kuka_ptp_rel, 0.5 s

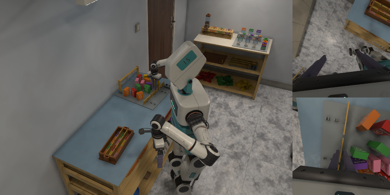R joints 75 120 -97 98 -85 69 -73, 165 -648 85, 0 0 -100, 76 -65 0, 20. L joints 156 75 -123 108 -64 115 -146, 330 400 376, 0 0 -100, 0 -100 0, 128. Torso joints 391. Base. Camera 498 1281 1481, -10 -79 -61, -99 15 -2

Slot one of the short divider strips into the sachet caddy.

R: PTP_REL {A1 -0.10, A2 -0.21, A3 -0.83, A4 -0.15, A5 -0.05, A6 -0.91, A7 -0.03}
